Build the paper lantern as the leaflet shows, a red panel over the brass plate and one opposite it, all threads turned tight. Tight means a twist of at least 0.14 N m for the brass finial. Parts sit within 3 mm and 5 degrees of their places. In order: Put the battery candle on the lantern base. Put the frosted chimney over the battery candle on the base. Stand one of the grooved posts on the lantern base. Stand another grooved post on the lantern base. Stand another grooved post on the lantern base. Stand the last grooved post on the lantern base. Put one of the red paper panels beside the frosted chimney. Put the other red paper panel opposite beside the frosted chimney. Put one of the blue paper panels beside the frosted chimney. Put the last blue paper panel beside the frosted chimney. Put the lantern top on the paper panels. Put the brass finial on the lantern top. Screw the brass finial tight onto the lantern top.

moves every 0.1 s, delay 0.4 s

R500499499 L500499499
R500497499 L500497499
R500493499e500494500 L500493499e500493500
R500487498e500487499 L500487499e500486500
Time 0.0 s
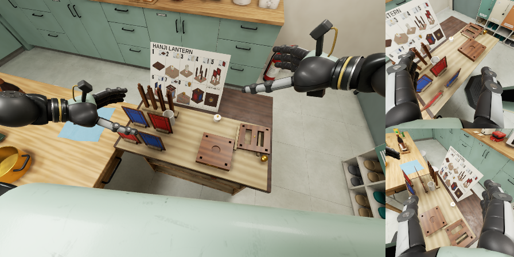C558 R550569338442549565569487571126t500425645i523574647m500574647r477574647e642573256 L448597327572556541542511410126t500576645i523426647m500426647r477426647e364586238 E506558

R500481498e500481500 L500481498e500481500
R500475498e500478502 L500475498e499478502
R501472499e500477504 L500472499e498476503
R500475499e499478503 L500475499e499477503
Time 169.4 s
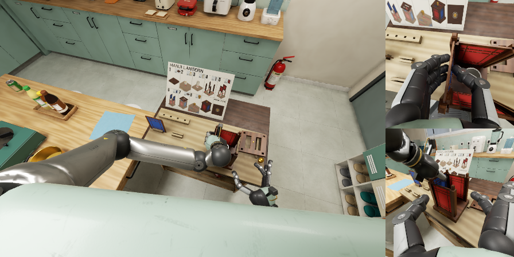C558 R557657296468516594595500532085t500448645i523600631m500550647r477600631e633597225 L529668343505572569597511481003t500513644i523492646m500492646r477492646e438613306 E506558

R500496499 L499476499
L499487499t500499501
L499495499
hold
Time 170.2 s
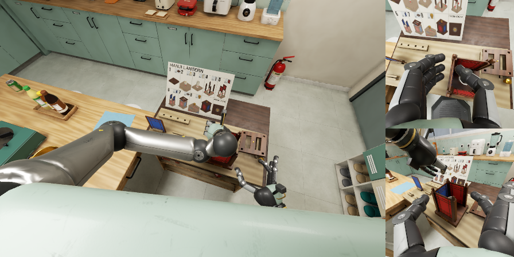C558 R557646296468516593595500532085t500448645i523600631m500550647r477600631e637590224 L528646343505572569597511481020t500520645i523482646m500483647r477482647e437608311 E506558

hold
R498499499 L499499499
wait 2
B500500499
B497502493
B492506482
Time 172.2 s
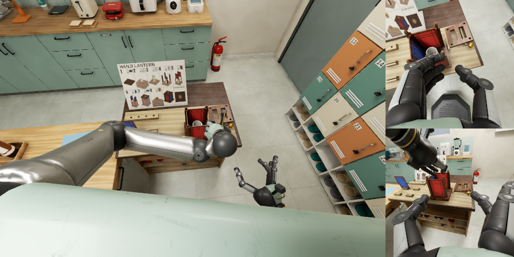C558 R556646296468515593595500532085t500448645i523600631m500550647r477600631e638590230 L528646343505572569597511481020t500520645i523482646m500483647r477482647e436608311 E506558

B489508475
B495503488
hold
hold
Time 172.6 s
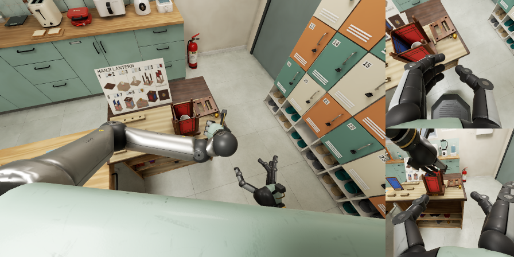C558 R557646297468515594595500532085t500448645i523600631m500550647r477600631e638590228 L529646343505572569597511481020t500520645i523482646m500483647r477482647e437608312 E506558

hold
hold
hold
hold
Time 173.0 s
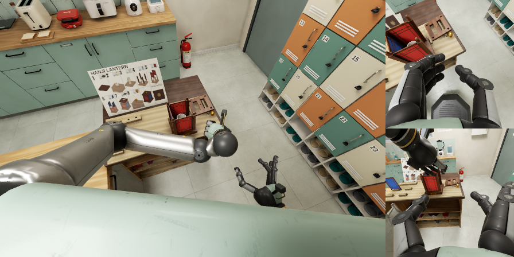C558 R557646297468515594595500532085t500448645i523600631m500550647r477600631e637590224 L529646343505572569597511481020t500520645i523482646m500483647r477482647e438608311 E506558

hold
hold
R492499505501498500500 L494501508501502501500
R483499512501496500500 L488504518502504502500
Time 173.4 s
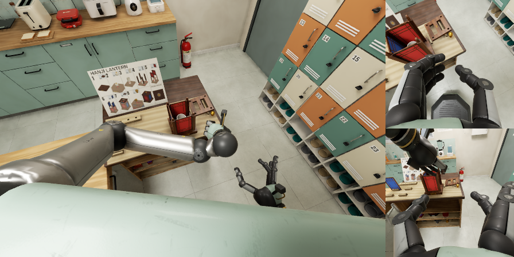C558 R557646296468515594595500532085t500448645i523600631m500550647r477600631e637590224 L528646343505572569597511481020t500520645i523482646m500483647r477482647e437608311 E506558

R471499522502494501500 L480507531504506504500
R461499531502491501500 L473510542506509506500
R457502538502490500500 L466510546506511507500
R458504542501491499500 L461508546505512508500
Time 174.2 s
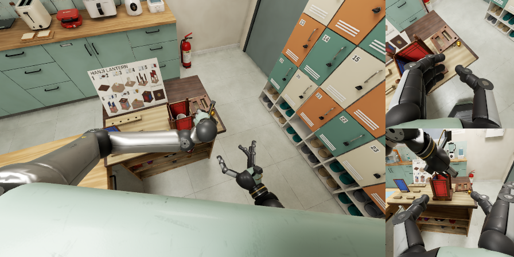C558 R538647312455511588589500546085t500448645i523600631m500550647r477600631e632599231 L515651364509567574591524467020t500520645i523482646m500483647r477482647e424611305 E506558

R471519546497495498500 L440505520499512507500e473501476
R475520542497496499500 L438508514497512507500e471494482
R481516532497497499500 L436510509496512506500e468486488
R488510520 L437510504495511505500e467481491
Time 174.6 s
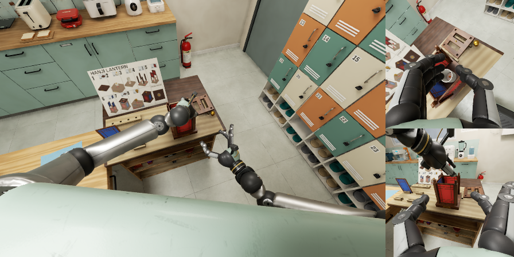C558 R522653333445511583583499555085t500448645i523600631m500550647r477600631e624609246 L494652380515566573580536451020t500520645i523482646m500483647r477482647e410617291 E506558

R495505508499499499500 L439510497495510504500e467479491
L439511493495510503500e467476490
L439511490494509502500
L437510488493509502500
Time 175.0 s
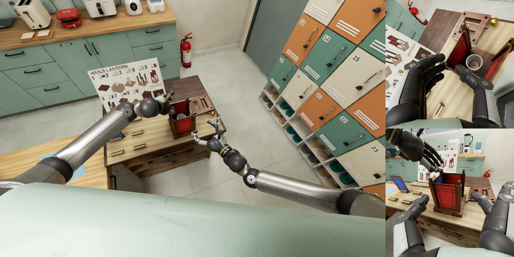C558 R512661349441515579580499560085t500448645i523600631m500550647r477600631e614615259 L467656386520571567566541437020t500520645i523482646m500483647r477482647e397614282 E506558

R500499499 L438509485493509500500
L440507482494508499500
L441503479494507498500
L441501476493506497500
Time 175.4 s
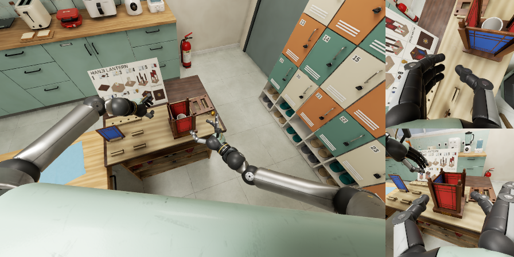C558 R512662351441516579580499560085t500448645i523600631m500550647r477600631e612615261 L440661383526577558554538425020t500520645i523482646m500483647r477482647e382604277 E506558

L440500474494506496500
L443499473495505495500
L445498472495504494500
L448498472495504493500
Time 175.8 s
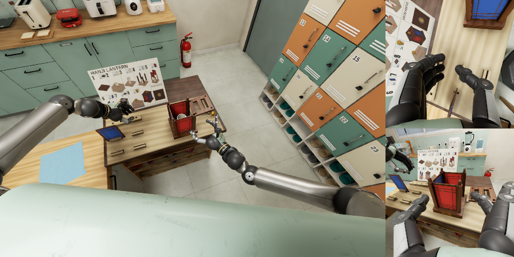C558 R512662351441516579580499560085t500448645i523600631m500550647r477600631e613615261 L414664375534582547545530416020t500520645i523482646m500483647r477482647e372592270 E506558

L461502478496503493500
L476507485498502495500
L490509493499502497500
L501509499499501499500
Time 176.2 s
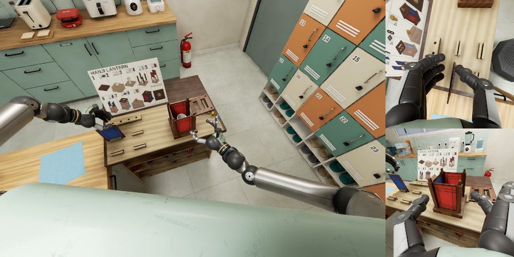C558 R512662351441516579580499560085t500448645i523600631m500550647r477600631e613615261 L389664363544582537540519411020t500520645i523482646m500483647r477482647e365581266 E506558

hold
L502501499
hold
L501499498
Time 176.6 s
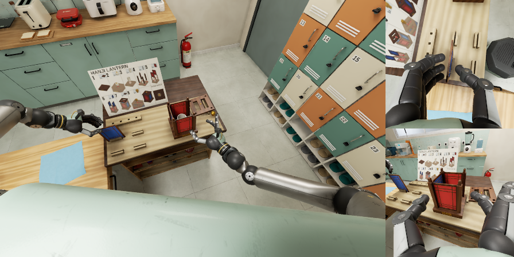C558 R512662351441516579580499560085t500448645i523600631m500550647r477600631e613615261 L379668358551579533539514409020t500520645i523482646m500483647r477482647e365580268 E506558

hold
hold
R502500499 L502498499
R503499499 L503498499
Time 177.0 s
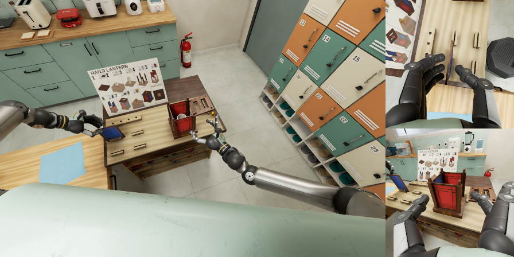C558 R512662351441516579580499560085t500448645i523600631m500550647r477600631e613615261 L380669358551580533539513409020t500520645i523482646m500483647r477482647e366582269 E506558

hold
hold
L501499498
hold
L503501499
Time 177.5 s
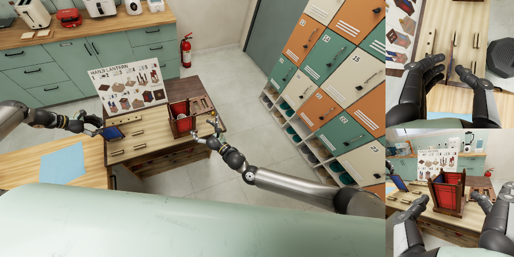C558 R512662351441516579580499560085t500448645i523600631m500550647r477600631e613615261 L380669359550580533539513409020t500520645i523482646m500483647r477482647e366582269 E506558

L506504501
L510510504
R501500499 L513515507
L513516507501500500500
L511513504
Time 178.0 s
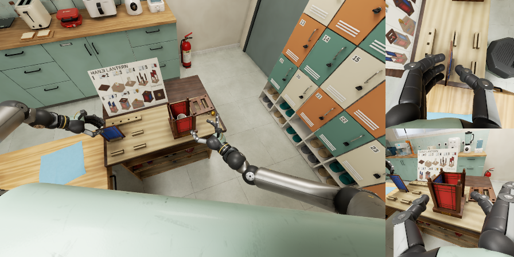C558 R512662351441516579580499560085t500448645i523600631m500550647r477600631e613615261 L381669359550580533539513409020t500520645i523482646m500483647r477482647e366582269 E506558

L507508502
L503502500500500500500
hold
hold
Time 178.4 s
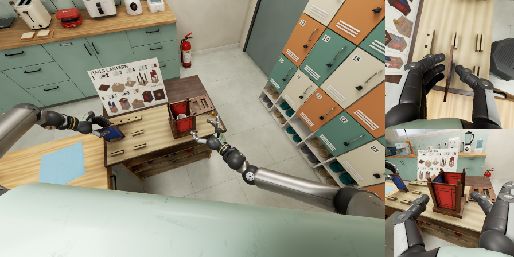C558 R512662351441516579580499560085t500448645i523600631m500550647r477600631e613615260 L385676362551579533538514409020t500520645i523482646m500483647r477482647e369587272 E506558

Lt500498500i500501500m500502500r500502500
Lt500494500i500504500m500505500r500505500
hold
Lt500494500i500504500m500505500r500505500
Lt500494500i500504500m500505500r500505500
Lt500494500i500504500m500505500r500505500
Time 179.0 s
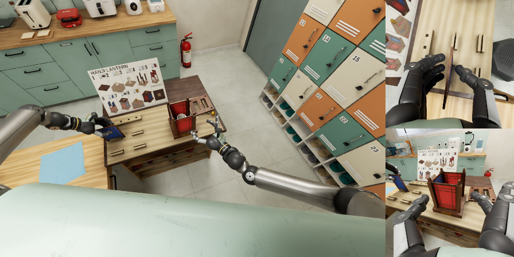C558 R512662351441516579580499560085t500448645i523600631m500550647r477600631e613615261 L387678362551579533538514409020t500520645i523482646m500483647r477482647e370588273 E506558

Lt500494500i500504500m500505500r500505500
Lt500494500i500504500m500505500r500505500
Lt500499500i500504500m500501500r500505500
Li500504500r500500499
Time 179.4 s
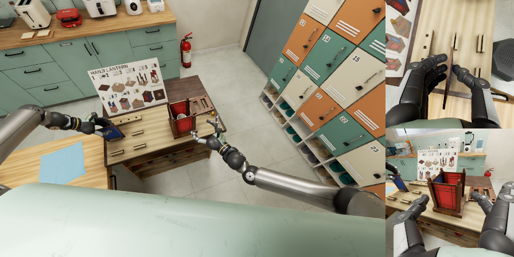C558 R512662351441516579580499560085t500448645i523600631m500550647r477600631e613615261 L387678362551579533538514409008t500514645i523487646m500488647r477488647e370588273 E506558

Lt500497499i500500499m500503499r500502499
Lt500488495i500503499m500506498r500505498
Lt500481491i500506497m500510496r500510496
Lt500477487i500510495m500513494r500513494
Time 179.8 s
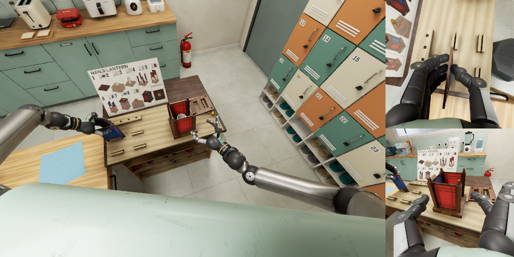C558 R512662351441516579580499560085t500448645i523600631m500550647r477600631e613615261 L386678362551579533538514409001t500510646i523491647m500491648r477492648e370588273 E506558

L501498499t500478488i500511495
L501493499
L501487499r500512495
L500479498m500513494
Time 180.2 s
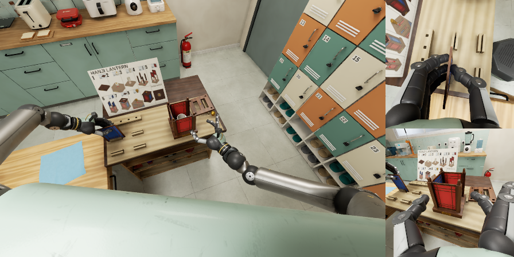C558 R512662351441516579580499560085t500448645i523600631m500550647r477600631e613615261 L387678362551579533538514409000t500508645i523491646m500492647r477492647e370588273 E506558

L500472498
L502468500e491482494
L504469503501499501500
L509476512502496502500
L516487523503494504500
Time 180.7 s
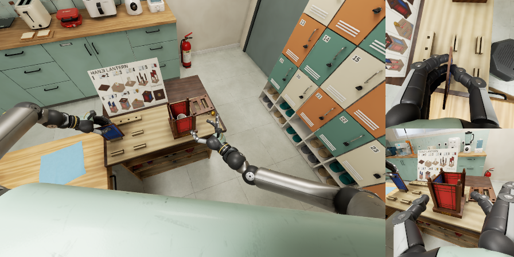C558 R512662351441516579580499560085t500448645i523600631m500550647r477600631e613615260 L387673362551579533538514409000t500508645i523492646m500492647r477492647e369586271 E506558

L525498536505491506500
L530506543507488507500
L535507546508486507500
L538504547508485506500
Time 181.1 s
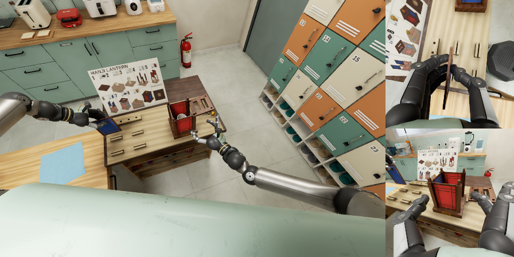C558 R512662351441516579580499560085t500448645i523600631m500550647r477600631e613615261 L388661365549580536541515410000t500508645i523492646m500492647r477492647e365580269 E506558

L540499545508483505500
L543496543508482504500
L546492540508481503500
L546487536507480502500
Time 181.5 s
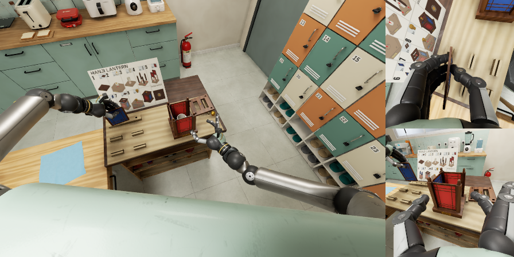C558 R512662351441516579580499560085t500448645i523600631m500550647r477600631e613615261 L400662383534580549553527419000t500508645i523492646m500492647r477492647e371589274 E506558

L549483530507479500500e537519524
L551478526507479498500e538516525
L552474519505479497500e540513525
L553470513504479496500
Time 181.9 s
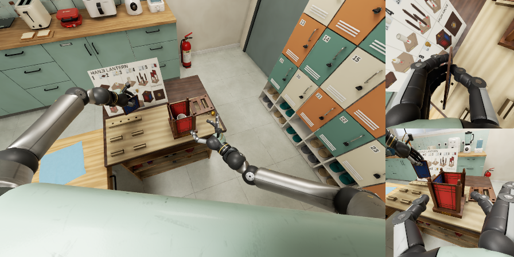C558 R512662351441516579580499560085t500448645i523600631m500550647r477600631e613615260 L417661403515575564570538439000t500508645i523492646m500492647r477492647e384601283 E506558

L551467507504479495500
L551465501503480494500
L548463494502482493500
L546461489501483493500
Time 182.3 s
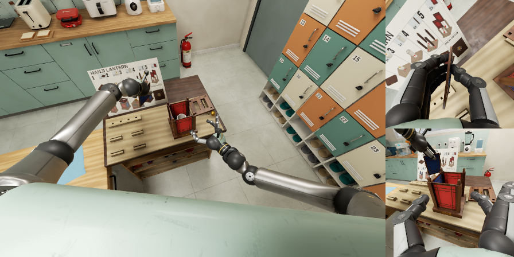C558 R512662351441516579580499560085t500448645i523600631m500550647r477600631e613615260 L438652415496569572586539467000t500508645i523492646m500492647r477492647e400608293 E506558

L545462485500483493500
L545466482499484492500
L547474477498484492500
L547483472497484492500
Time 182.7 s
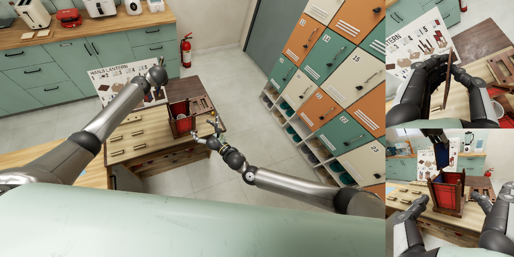C558 R512662351441516579580499560085t500448645i523600631m500550647r477600631e612615260 L459637416481568571595531495000t500508645i523492646m500492647r477492647e416610302 E506558

L546491468496485492500
L541497469496487492500
L530505476497491493500
L520512484498494496500
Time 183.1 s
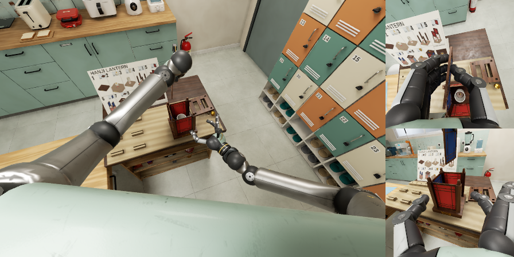C558 R512662351441516579580499560085t500448645i523600631m500550647r477600631e612615260 L479623408473572564596520519000t500508645i523492646m500492647r477492647e432607310 E506558

L509515491499497498500
L501511497499499499500
L498506499
hold
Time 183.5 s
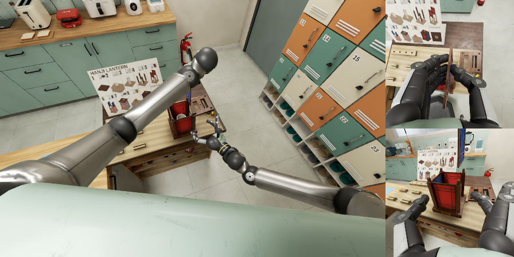C558 R512662351441516579580499560085t500448645i523600631m500550647r477600631e612615260 L496622396471578555593510536000t500508645i523492646m500492647r477492647e444605312 E506558

L499499499
hold
hold
hold
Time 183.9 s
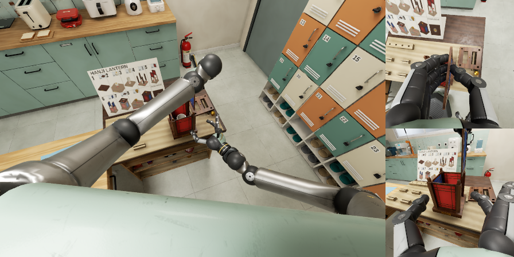C558 R512662351441516579580499560085t500448645i523600631m500550647r477600631e612615260 L499628394470580552592509539000t500508645i523492646m500492647r477492647e446607311 E506558

L498499499
L497500499
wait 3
L497501498500501500500
L496503496
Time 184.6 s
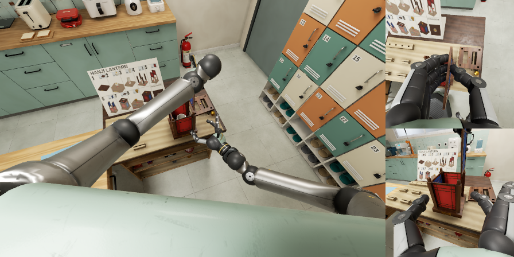C558 R512662351441516579580499560085t500448645i523600631m500550647r477600631e612615260 L498628394470580552592509538000t500508645i523492646m500492647r477492647e446607311 E506558

L497505496500501500500
L498507498t500480489
L499507499
L499505499
hold
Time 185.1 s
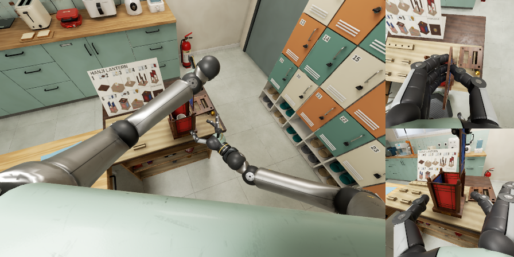C558 R512662351441516579580499560085t500448645i523600631m500550647r477600631e612615260 L498629393471580553592509537000t500508645i523492646m500492647r477492647e445607311 E506558

hold
hold
L500500498
hold
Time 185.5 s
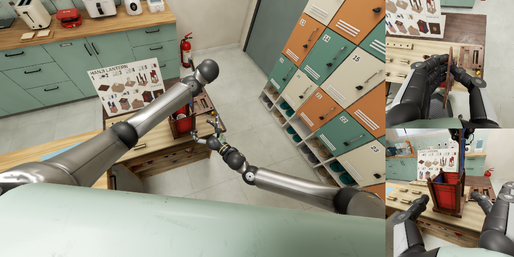C558 R512662351441516579580499560085t500448645i523600631m500550647r477600631e612615260 L497632393471580553592509537000t500508645i523492646m500492647r477492647e444608310 E506558

L500501499
L499502499499500499500
L499502499
L499502499
L499502499
L499502498
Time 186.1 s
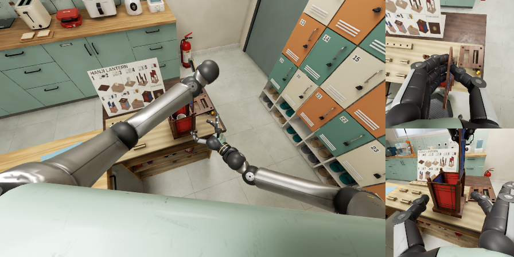C558 R512662351441516579580499560085t500448645i523600631m500550647r477600631e612615260 L498632393471580553592509537000t500508645i523492646m500492647r477492647e444609310 E506558

L499502498
L499499499
hold
hold
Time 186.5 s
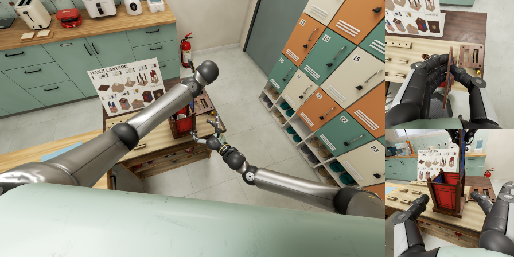C558 R512662351441516579580499560085t500448645i523600631m500550647r477600631e612615260 L498634393472581552593509537000t500508645i523492646m500492647r477492647e444609309 E506558

hold
hold
hold
L499493499
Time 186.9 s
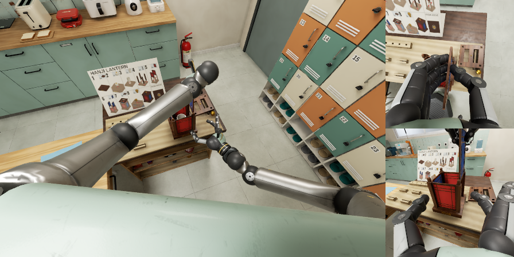C558 R512662351441516579580499560085t500448645i523600631m500550647r477600631e612615260 L498634393472580552592509537000t500508645i523492646m500492647r477492647e444609309 E506558

L499489499
hold
L499499499
L499501499
hold
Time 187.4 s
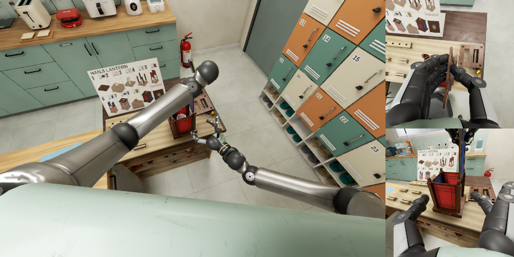C558 R512662351441516579580499560085t500448645i523600631m500550647r477600631e612615260 L498633393472581552592509537000t500508645i523492646m500492647r477492647e445609309 E506558

hold
hold
L499500499
L499501499499500500500
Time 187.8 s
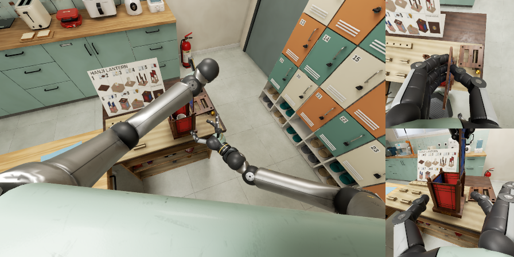C558 R512662351441516579580499560085t500448645i523600631m500550647r477600631e612615260 L498632393472581552593509537000t500508645i523492646m500492647r477492647e445609310 E506558

L499502498
L499502498499500500500
L499502499
L499502499
L499502499
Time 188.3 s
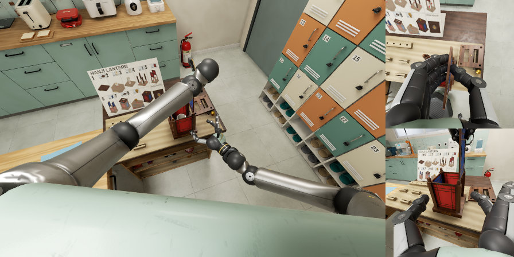C558 R512662351441516579580499560085t500448645i523600631m500550647r477600631e612615260 L498632393472581551593509537000t500508645i523492646m500492647r477492647e445609310 E506558

L499502499
L499503499
L499504499
L499504498
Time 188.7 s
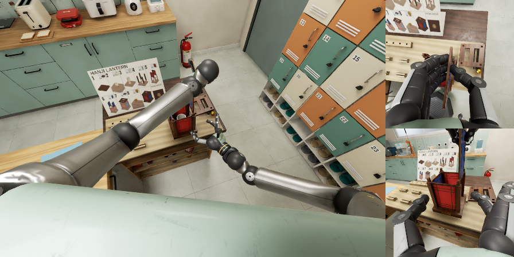C558 R512662351441516579580499560085t500448645i523600631m500550647r477600631e612615260 L498634393471581551592510537000t500508645i523492646m500492647r477492647e445609309 E506558

L499504498
hold
hold
hold
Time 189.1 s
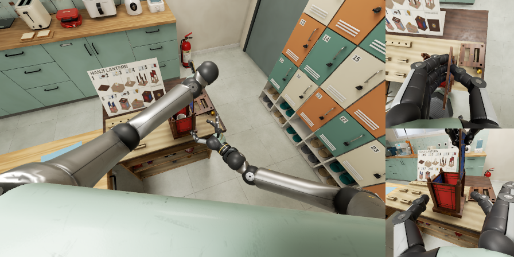C558 R512662351441516579580499560085t500448645i523600631m500550647r477600631e612615260 L498635393471581551592509537000t500508645i523492646m500492647r477492647e445609309 E506558

L498503499500500499500
L496507499
L496511499
L498513499
L501515499
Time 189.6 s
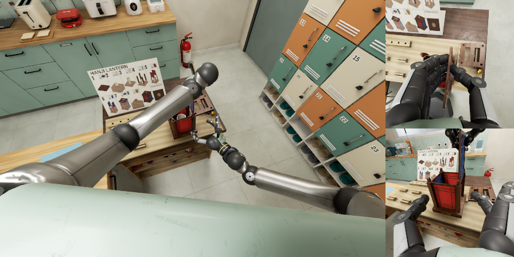C558 R512662351441516579580499560085t500448645i523600631m500550647r477600631e612615260 L498636393471581551592510537000t500508645i523492646m500492647r477492647e445610309 E506558

L503518500
L503522499
L501525499
L499525498
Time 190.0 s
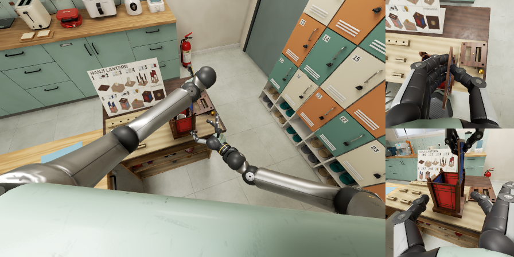C558 R512662351441516579580499560085t500448645i523600631m500550647r477600631e612615260 L497641393472582551592509537000t500508645i523492646m500492647r477492647e444611307 E506558

L498521498
L498512498
hold
hold
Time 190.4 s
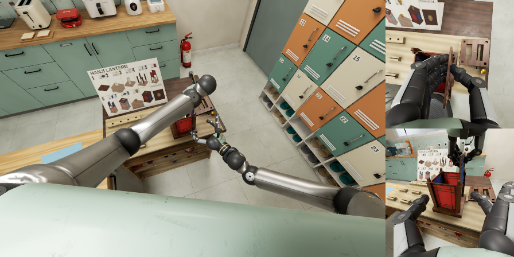C558 R512662351441516579580499560085t500448645i523600631m500550647r477600631e612615260 L498651393472582551592509537000t500508645i523492646m500492647r477492647e445613306 E506558

L499499499
hold
L499502499
L499506499500500501500
